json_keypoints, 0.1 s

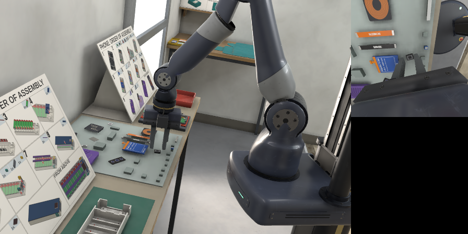R 376 -146 27, 1 0 -100, -99 12 -1, 27. Base. Camera 589 927 584, -21 -90 -39, -98 17 14
{"arm": {"points": [375.0, -145.6, 146.6, 399.3, -148.4, 26.8, 352.6, -142.9, 26.4]}, "base": [0.0, 0.0, 0.000]}

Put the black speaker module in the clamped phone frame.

{"arm": {"points": [374.8, -145.6, 137.8, 399.0, -148.4, 17.9, 352.4, -142.9, 17.6]}}
